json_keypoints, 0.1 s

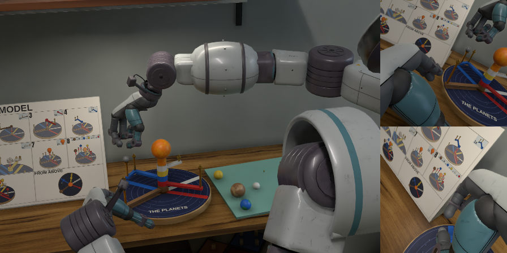R 651 518 160, -35 15 -93, 81 55 -22, 13, tips 25 34 133, 26 81 135, 9 54 88. L 418 533 103, 48 -63 -61, -82 -57 -5, 119, tips 21 14 152, 30 -130 154, 6 -130 155. Base. Camera -573 572 757, 90 -18 -40, -20 -98 -2
{"right": {"points": [692.6, 500.5, 271.3, 637.2, 508.9, 163.9, 664.0, 527.3, 156.7], "thumb": [24.6, 33.8, 133.3], "index": [25.8, 80.8, 135.2], "middle": [8.7, 54.1, 87.9]}, "left": {"points": [361.3, 609.5, 175.8, 361.3, 494.0, 99.1, 475.6, 572.7, 106.4], "thumb": [21.4, 13.7, 151.9], "index": [29.9, -129.6, 153.6], "middle": [5.8, -130.1, 154.5]}, "base": [0.0, 0.0, 0.000]}

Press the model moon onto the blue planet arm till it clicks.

{"right": {"points": [683.3, 501.5, 290.9, 639.7, 506.3, 178.0, 666.3, 524.9, 173.3], "thumb": [23.7, 34.3, 132.7], "index": [25.7, 81.5, 135.0], "middle": [8.7, 54.2, 91.2]}, "left": {"points": [361.0, 609.5, 175.8, 361.0, 494.0, 99.0, 475.3, 572.8, 106.5], "thumb": [21.3, 13.5, 151.9], "middle": [5.8, -130.3, 154.5]}}
